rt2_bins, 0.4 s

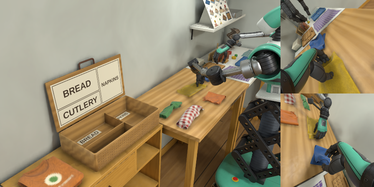R 459 -289 945, 2 1 -100, 70 71 2, 31, tips 15 24 124, 21 69 126, 4 70 125, -12 70 121, -27 72 109. L 522 -80 815, 0 2 -100, 11 99 3, 42, tips 15 -18 124, 21 -74 125, 4 -75 125, -13 -76 122, -28 -78 109. Base. Camera -218 1688 1712, 53 -71 -46, -80 -59 0

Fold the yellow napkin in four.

0 128 128 128 128 128 128 174 128 128 128 128 128 128 128 128 128 128 128 128 128 128 128 128 130 128 128 128 128 162 128 125 128 128 132 128 128 132 128 128 131 128 128 132 128 128 128 128
